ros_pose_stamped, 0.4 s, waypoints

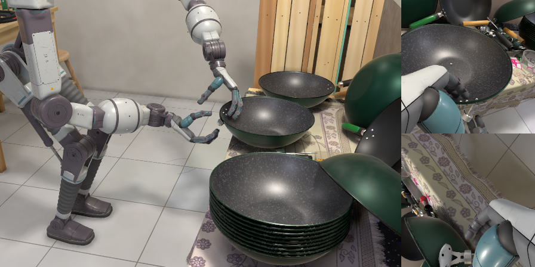R 617 51 585, 90 13 42, 44 -35 -83, 56, tips 21 19 153, 29 96 155, 6 94 154. L 634 86 644, -27 -60 -75, -96 12 25, 118, tips 20 14 152, 30 -115 154, 6 -135 154. Base. Camera 923 -1478 1347, -20 87 -46, 97 23 2
right_pose: {position: {x: 0.6174, y: 0.0515, z: 0.5854}, orientation: {x: -0.471, y: 0.258, z: -0.674, w: 0.508}}
right_gripper: {position: 0.0560}
right_thumb: {thumb_x: 0.0215, thumb_y: 0.0188, thumb_z: 0.1533}
right_index: {index_x: 0.0295, index_y: 0.0964, index_z: 0.1546}
right_middle: {middle_x: 0.0062, middle_y: 0.0940, middle_z: 0.1545}
left_pose: {position: {x: 0.6343, y: 0.0856, z: 0.6442}, orientation: {x: 0.650, y: -0.674, z: 0.131, w: 0.326}}
left_gripper: {position: 0.1183}
left_thumb: {thumb_x: 0.0200, thumb_y: 0.0137, thumb_z: 0.1517}
left_index: {index_x: 0.0300, index_y: -0.1153, index_z: 0.1541}
left_middle: {middle_x: 0.0058, middle_y: -0.1348, middle_z: 0.1543}
base: {forward: 0.0000, left: 0.0000, turn_left: 0.000}

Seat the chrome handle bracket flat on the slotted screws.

right_pose: {position: {x: 0.6211, y: 0.0597, z: 0.5784}, orientation: {x: -0.510, y: 0.211, z: -0.699, w: 0.455}}
right_gripper: {position: 0.0484}
right_thumb: {thumb_x: 0.0215, thumb_y: 0.0221, thumb_z: 0.1533}
right_index: {index_x: 0.0295, index_y: 0.0914, index_z: 0.1546}
right_middle: {middle_x: 0.0062, middle_y: 0.0910, middle_z: 0.1545}
left_gripper: {position: 0.1180}
left_thumb: {thumb_x: 0.0196, thumb_y: 0.0137, thumb_z: 0.1513}
left_index: {index_x: 0.0296, index_y: -0.1154, index_z: 0.1543}
base: {forward: -0.0001, left: 0.0000, turn_left: 0.000}
